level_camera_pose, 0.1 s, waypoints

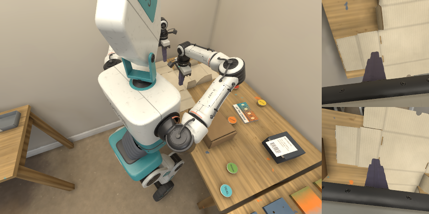R 92 686 707, -2 100 7, -35 -8 93, 0. L -8 688 971, 3 100 -6, 35 -7 -93, 0. Base. Camera 794, -4 80 60, 100 6 0
R523671427498600507465492593000 L498672493503600494535493407000 B500500500

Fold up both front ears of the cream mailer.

R510674410501600498465502594000 L478674496499600502536502407000 B500500501
